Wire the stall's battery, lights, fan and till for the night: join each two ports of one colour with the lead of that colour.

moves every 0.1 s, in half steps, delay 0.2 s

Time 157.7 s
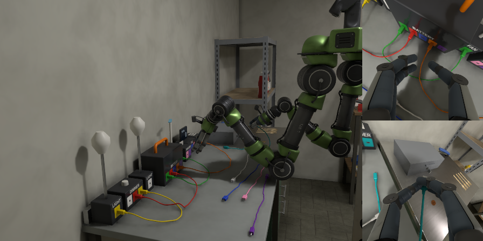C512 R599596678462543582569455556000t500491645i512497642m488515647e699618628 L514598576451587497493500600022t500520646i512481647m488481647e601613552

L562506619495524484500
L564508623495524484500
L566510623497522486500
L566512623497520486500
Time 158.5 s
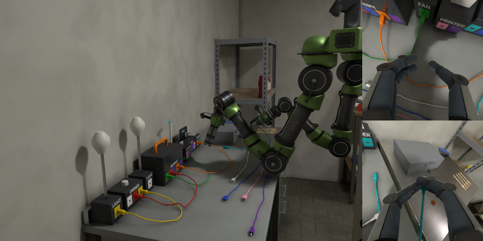C512 R600596678462543582569455556000t500491645i512497642m488515647e699618628 L532601612465594503518504598023t500521646i512481647m488481647e600611564

L564520623499518488500
L564522623499518488500
L564522623497520488500
L564524623497520488500
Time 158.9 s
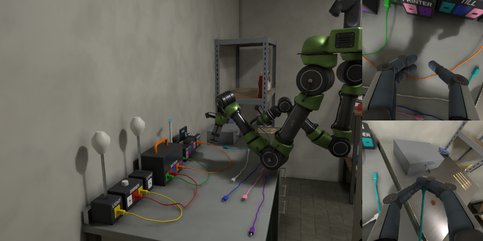C512 R600596678462543582569455556000t500491645i512497642m488515647e699618628 L541605631472596504527504596023t500521646i512481647m488481647e601610572

L564526621497520486500
L562528621497520486500
L562532617497522484500
L560534613497524484500
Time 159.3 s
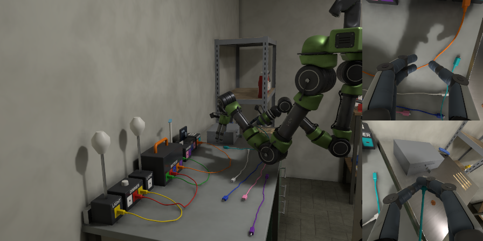C512 R600596678462544582569455556000t500491645i512497642m488515647e699618628 L551609651479598505537504593023t500521646i512481647m488481647e601607580

L553536601499524484500
L544534584499522484500
L531524556499516490500
hold
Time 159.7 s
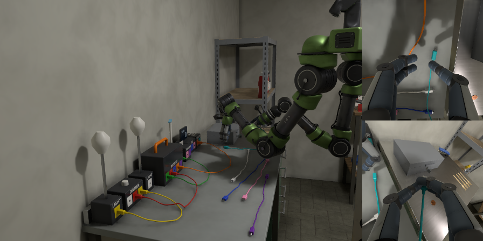C512 R600596678462544582569455556000t500491645i512497642m488515647e699618628 L559614668488599505549502587023t500521646i512481647m488481647e601603589

hold
hold
hold
hold
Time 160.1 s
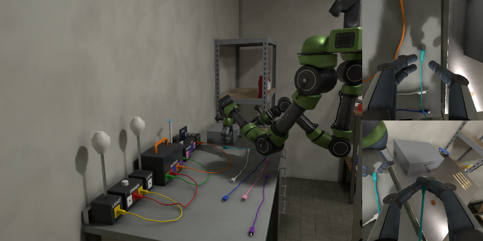C512 R600596678462544582569455556000t500491645i512497642m488515647e699618628 L562617674492600505553500585023t500521646i512481647m488481647e601601593

hold
hold
L498500498
hold
hold
L500498498
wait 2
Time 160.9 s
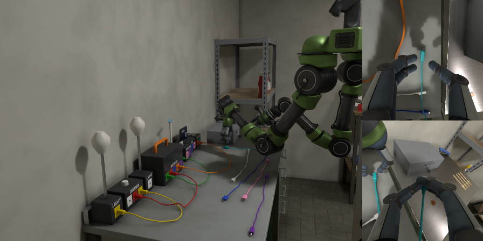C512 R600596678462544582569455556000t500491645i512497642m488515647e699618628 L562617674492600505553500585023t500521646i512481647m488481647e601601593

L500518498500500498500
L498538498
L496550498
L498546496
L498534494
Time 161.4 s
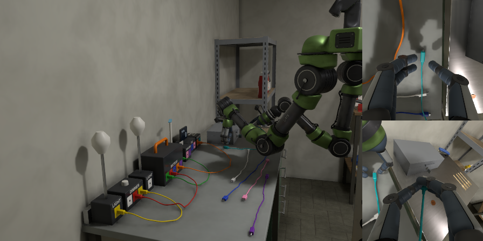C512 R600596678462544582569455556000t500491645i512497642m488515647e699618628 L562620674492600505553500585023t500521646i512481647m488481647e601601592

L498520492
L498508492
L498502492
L495496490
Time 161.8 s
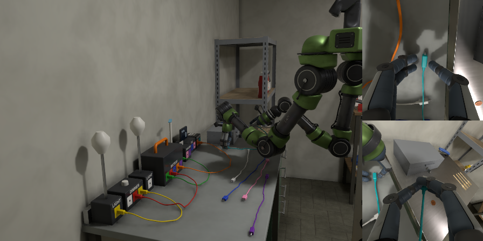C512 R600596678462544582569455556000t500491645i512497642m488515647e699618628 L561625673493600505553500585023t500521646i512481647m488481647e602603590

L495494490
L495492488
L495492488
L493490486
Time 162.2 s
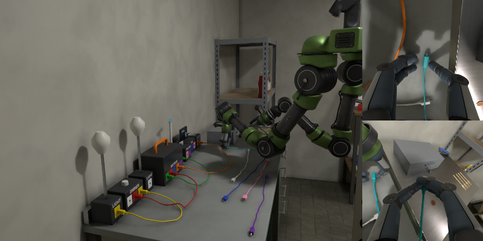C512 R600596678462544582569455556000t500491645i512497642m488515647e699618628 L560625672493600505553500585023t500521646i512481647m488481647e602603589

L495488488
L498480492
L502474498
L502476502
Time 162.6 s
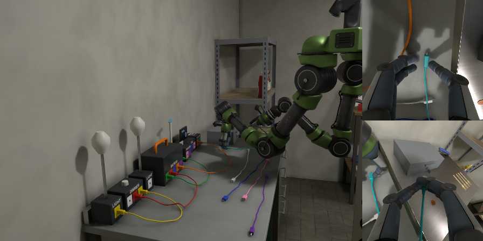C512 R600596678462544582569455556000t500491645i512497642m488515647e699618628 L559624670492600505553500585023t500521646i512481647m488481647e601603589

hold
hold
hold
hold
